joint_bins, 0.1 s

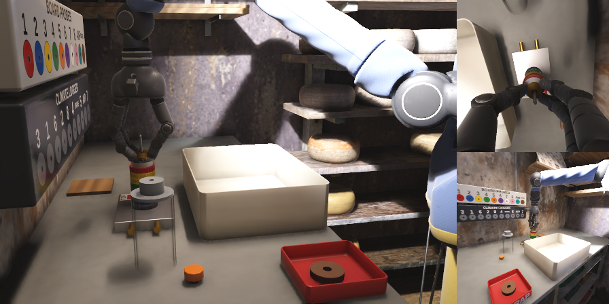R joints 3 125 -7 104 -78 32 164, 526 -728 1012, 0 0 -100, 51 -86 0, 19, tips 0 -21 176, 15 20 178, -15 20 178. Torso joints 496. Base. Camera 1162 -108 1222, -82 -52 -24, -53 85 -1

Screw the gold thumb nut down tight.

127 131 125 128 132 130 125 8 128 125 129 128 130 128 128 130 129 128 128 128 128
